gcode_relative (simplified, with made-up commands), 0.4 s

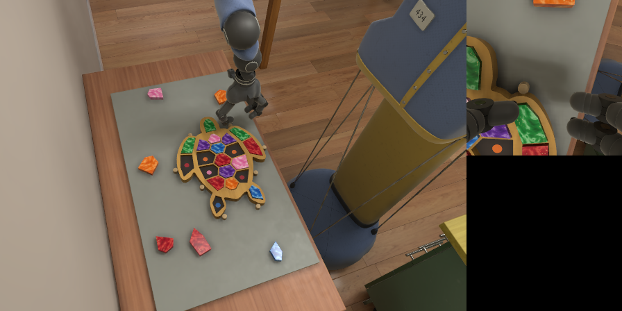R 504 -231 922, -2 -1 -100, -100 -5 2, 50, tips 0 -37 160, 15 35 161, -15 35 161. Camera 886 383 1813, -28 -46 -84, -91 42 8

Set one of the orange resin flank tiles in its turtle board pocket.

G91 G1 X1.3 Y-93.2 Z-10.5 A0.5 B0.1 C-1.4 S50.5
